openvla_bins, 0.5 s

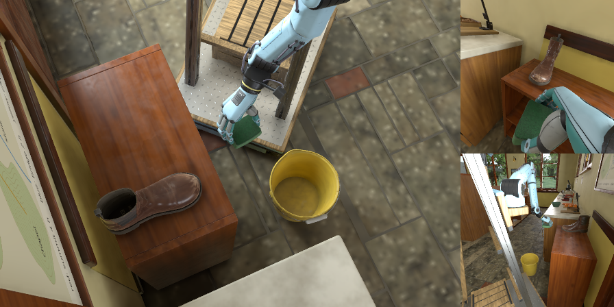R 36 -63 1604, 14 62 77, -84 49 -24, 76, tips 15 0 124, 21 90 125, 4 91 125, -13 87 121, -27 86 109. Camera 2402, 2 -31 -95

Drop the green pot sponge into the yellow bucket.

207 141 175 130 125 104 160 128 128 128 128 128 128 128 128 128 128 128 128 128 128 128
